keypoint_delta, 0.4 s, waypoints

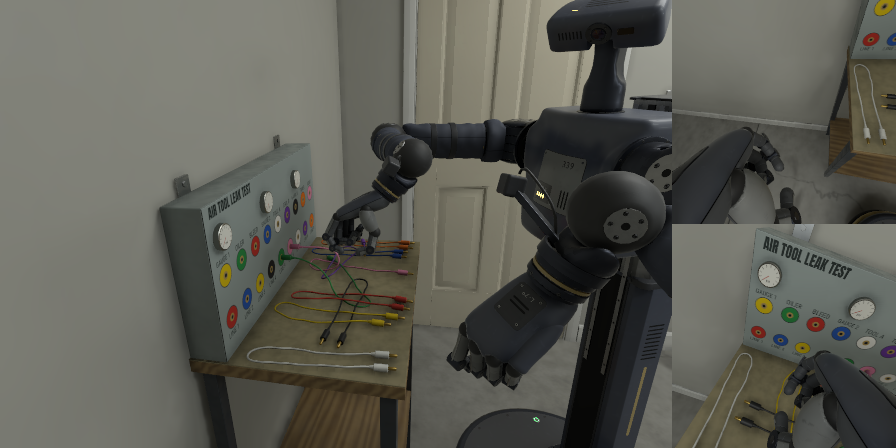R 12 337 716, -11 95 -31, -94 0 33, 11, tips 17 29 107, 18 66 108, 7 43 75, -10 40 66, -22 39 60. L 171 330 404, 16 89 42, 90 -31 32, 11, tips 17 -28 106, 18 -65 108, 7 -43 75, -10 -40 66, -22 -39 60. Base. Camera 1369, -2 35 94, 100 5 0

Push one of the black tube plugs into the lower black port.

R452614505t500500500i500500500m500500500r500500500l500499499 L500500500504499501496502498t500501500i500499500r500500501l500500500 B500500500
